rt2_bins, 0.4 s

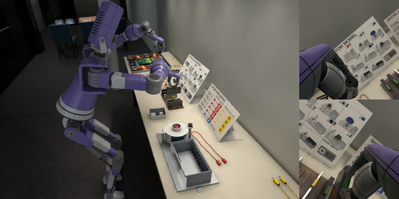R 573 25 193, 0 0 -100, 100 3 0, 13, tips 15 24 124, 16 60 126, 7 44 64, -10 42 57. L 541 319 368, 1 0 -100, -99 15 -1, 11, tips 15 -28 124, 15 -64 125, 7 -45 63, -10 -43 56. Base. Camera 181 -1318 883, 13 86 -49, 98 -19 -6

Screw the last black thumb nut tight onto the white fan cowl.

0 121 59 153 128 128 134 255 128 128 128 128 128 128 128 129 127 128 129 127 128 128 128 128 128 128 255 128 128 128 128 128 128 128 128 128 128 128 128 128 128 128
